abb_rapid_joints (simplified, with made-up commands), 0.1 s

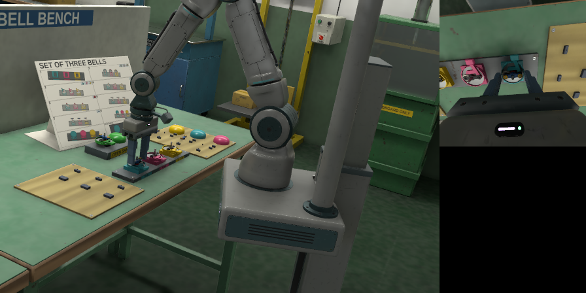R joints 17 22 7 131 -5 27 19, 423 -69 45, 0 0 -100, 42 91 0, 51. Torso joints 482. Base. Camera 225 1330 595, -2 -95 -32, -99 -3 15
MoveAbsJ [16.7,22.4,6.7,131.0,-5.3,26.9,19.0], v10, fine, tool0;
g_MoveTo 50.7;
Set_torso [482.3];
Set_base [0.0,0.0,0.0];

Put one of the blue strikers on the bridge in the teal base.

g_MoveTo 55.8;
